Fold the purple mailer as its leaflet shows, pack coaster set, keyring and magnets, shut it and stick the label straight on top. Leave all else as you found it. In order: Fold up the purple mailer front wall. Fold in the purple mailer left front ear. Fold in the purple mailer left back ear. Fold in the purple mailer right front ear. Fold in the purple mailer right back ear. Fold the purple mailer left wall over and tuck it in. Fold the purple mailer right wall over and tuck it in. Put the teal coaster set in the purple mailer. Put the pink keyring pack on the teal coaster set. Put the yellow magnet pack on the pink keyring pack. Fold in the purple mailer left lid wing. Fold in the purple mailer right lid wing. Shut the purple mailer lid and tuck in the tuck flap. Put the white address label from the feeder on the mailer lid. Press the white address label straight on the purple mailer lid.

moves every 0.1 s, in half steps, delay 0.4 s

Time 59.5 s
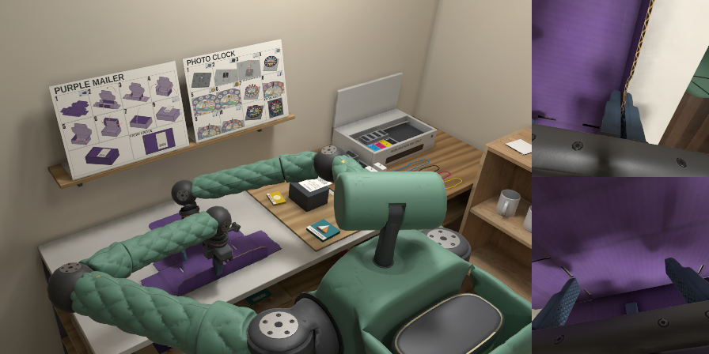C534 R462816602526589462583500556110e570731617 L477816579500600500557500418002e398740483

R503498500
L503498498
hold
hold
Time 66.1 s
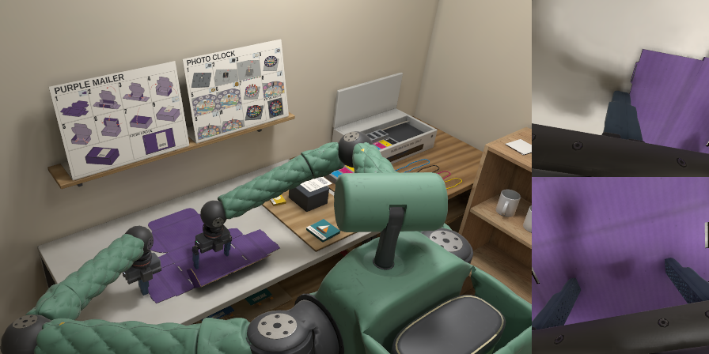C534 R471823602494599509583500556109e589721623 L420824564503600502583496556000e386742443

L524470515540500443500
L531468522530500457500
L539468526518500477500e505520506
L540462527500500500500
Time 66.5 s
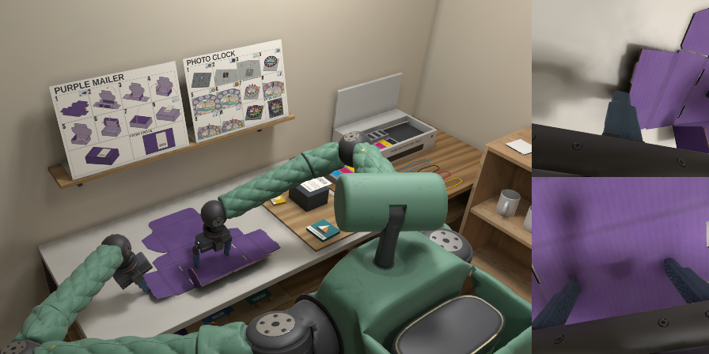C534 R471823602494599509583500556109e589721623 L421819565540588527573452549000e385748427

L536458531486500521500
L502466553476500535500
L465482576471500542500
L452490586468500544500e514456649
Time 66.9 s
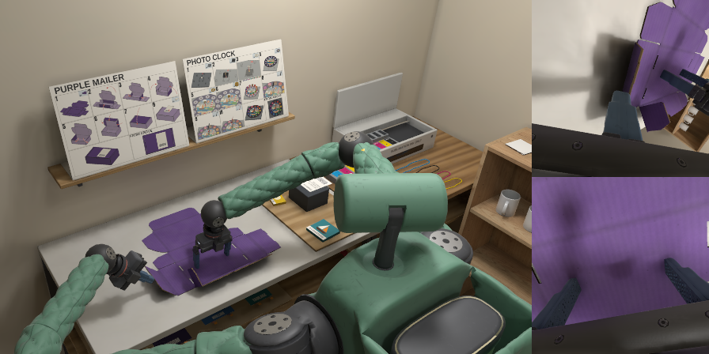C534 R471823602494599509583500556109e589721623 L427812569555575537562434542000e386751424

L454496582469500546500e523452650
R503516498 L470520557469500548500
L487544530467500550500
L496532511478500534500
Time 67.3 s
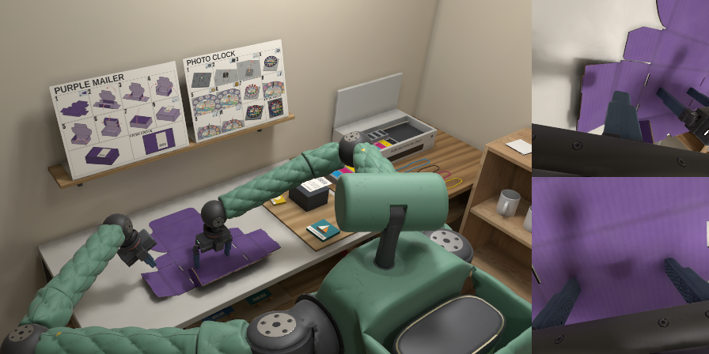C534 R471823602494599509583500556109e589721623 L423807584531593520577463552000e387741449

L500508503
hold
hold
L506528501
